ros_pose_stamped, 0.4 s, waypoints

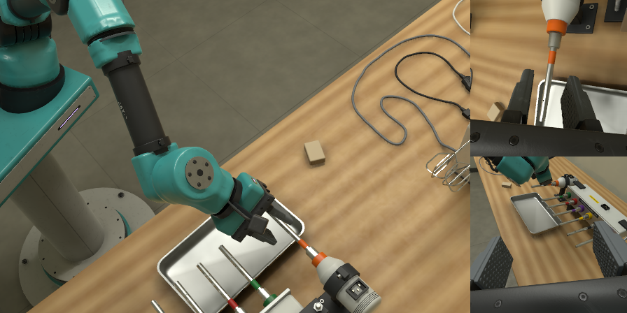R 486 -303 289, 74 64 -21, 67 -67 31, 94. L 830 9 144, 65 24 -72, -28 -80 -53, 34. Camera 1069 -340 978, -37 43 -82, 85 51 -11
right_pose: {position: {x: 0.4858, y: -0.3034, z: 0.2886}, orientation: {x: -0.675, y: -0.388, z: -0.616, w: 0.123}}
right_gripper: {position: 0.0940}
left_pose: {position: {x: 0.8300, y: 0.0090, z: 0.1441}, orientation: {x: -0.898, y: 0.230, z: -0.310, w: 0.214}}
left_gripper: {position: 0.0345}

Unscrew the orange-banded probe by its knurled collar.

right_pose: {position: {x: 0.4858, y: -0.3033, z: 0.2886}, orientation: {x: -0.675, y: -0.388, z: -0.616, w: 0.123}}
left_pose: {position: {x: 0.8858, y: 0.0176, z: 0.0963}, orientation: {x: -0.837, y: 0.265, z: -0.319, w: 0.357}}
